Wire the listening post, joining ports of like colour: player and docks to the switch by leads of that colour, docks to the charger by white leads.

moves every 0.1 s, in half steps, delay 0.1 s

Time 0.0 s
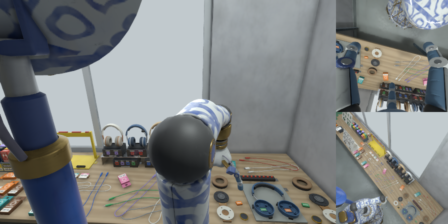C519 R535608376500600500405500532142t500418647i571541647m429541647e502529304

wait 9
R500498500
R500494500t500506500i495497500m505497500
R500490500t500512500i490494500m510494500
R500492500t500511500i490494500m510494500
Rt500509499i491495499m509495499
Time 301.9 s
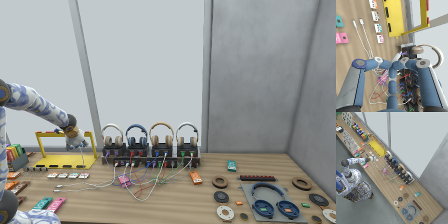C519 R371614462479578559569470566002t500489632i508504630m494505633e376517361

R611520513504540500500i498499499m506495495
R610526517506538499500m507494495
R606534519506534499500t500505497i497498499m508494494
R600542526504530498500
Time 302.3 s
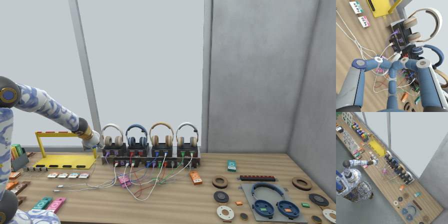C519 R394618465496576565585468542002t500489632i508504630m494505634e382518364

R599550530504526498500e626550520
R593556534502518500500i496499498e644566514
R594556538504512500500e626574518
R584566543502506500500e597578532
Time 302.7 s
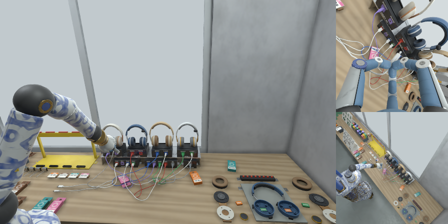C519 R415628471508574566591467525002t500489633i508504630m495505634e405528369

R574572546e580580540
R564580549e570586544
R556586551500498498500e560590547
R543588557e545592552
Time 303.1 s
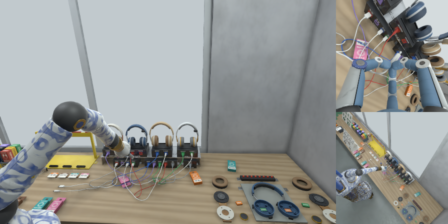C519 R432642480510574567592468522002t500489633i508504630m494505634e421544377

R531584562e527588560
R519570565e503572564
R511552563e478552570
R505532556e459530566
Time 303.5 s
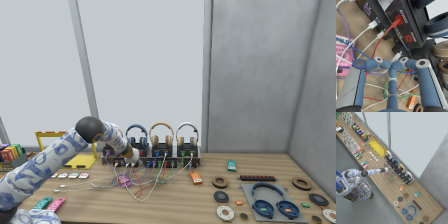C519 R440659491510574566592468523002t500489633i508504630m494505634e426560390

R502514544e454514554
R500502528e469506533
R499498512500500498500i497499498m507494494e489502511
Rt500504498i498500499m506495495e500500500
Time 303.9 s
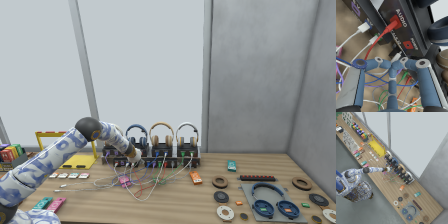C519 R440664500509574567592468523002t500489633i508504630m494505634e418564401

Re500500500
hold
hold
hold
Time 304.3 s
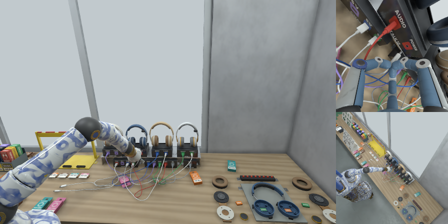C519 R441664501510574567592467523002t500489633i508504631m494505634e418564401

hold
R501496510496500498500
R500488522492502499500
R496482528492504499500
R498482524492504499500
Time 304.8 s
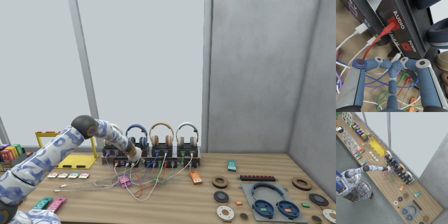C519 R440663504510576564592468523002t500489633i508504631m494505634e405563410

R503492516
R505502510
R506508505
R506506503
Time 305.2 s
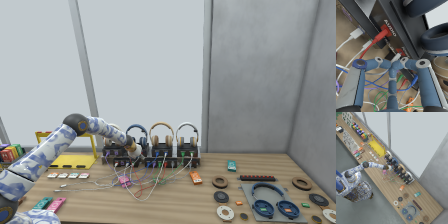C519 R441662506511578561592469523002t500489633i508504631m494505634e400564413

R501502506
R499498508t500505497i498499499m507494494
Ri497499499m508494494
Ri497499498m509494492
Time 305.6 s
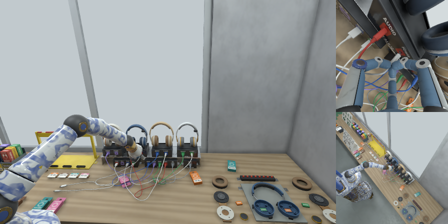C519 R441662507512578561592469523002t500489633i507504630m494505634e400565414

R501500506
hold
Rt500506497m509494493
hold
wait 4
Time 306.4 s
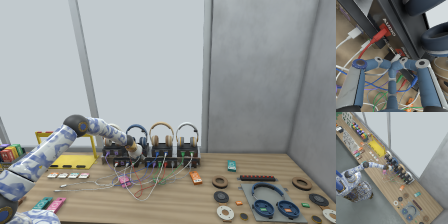C519 R441662507511578561592469523002t500489633i507503630m493505634e400565414

hold
R500500500
R499500494
R499502494
Rt500505497i498499499m508494494
Rt500504498i498500500m507494495
